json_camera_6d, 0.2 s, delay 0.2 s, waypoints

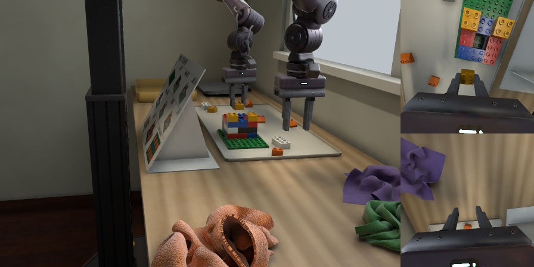R 234 -20 958, -1 96 29, -99 3 -14, 40. L 131 -106 1365, 0 96 30, -97 8 -25, 30. Base. Camera 394, 1 -96 -29
{"right": {"position": [0.234, -0.020, 0.958], "rotation": [0.140, 0.287, -0.948, -0.990, 0.032, -0.137], "gripper": 0.040}, "left": {"position": [0.131, -0.106, 1.365], "rotation": [0.262, 0.285, -0.922, -0.965, 0.077, -0.250], "gripper": 0.030}, "base": [0.000, 0.000, 0.000]}

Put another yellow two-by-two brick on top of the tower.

{"right": {"position": [0.234, -0.020, 0.958], "rotation": [0.146, 0.284, -0.948, -0.989, 0.036, -0.142], "gripper": 0.040}, "left": {"position": [0.096, -0.095, 1.313], "rotation": [0.149, 0.285, -0.947, -0.989, 0.037, -0.144], "gripper": 0.000}, "base": [0.000, 0.000, 0.000]}
